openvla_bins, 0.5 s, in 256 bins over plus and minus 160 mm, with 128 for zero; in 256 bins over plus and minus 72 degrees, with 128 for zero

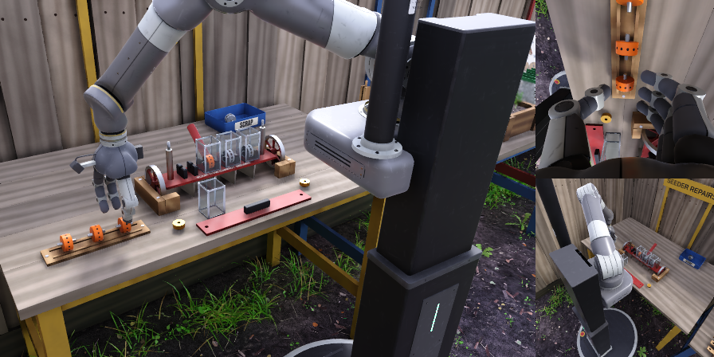R -358 71 1189, -4 88 47, -59 -40 70, 47, tips 0 -36 176, 30 34 178, 0 34 178, -30 34 178. Base. Camera 719, 4 -88 -47

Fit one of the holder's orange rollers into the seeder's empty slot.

128 146 140 128 128 128 95 128 125 128 128 131 128 128 132 128 128 132 128 128 128 128
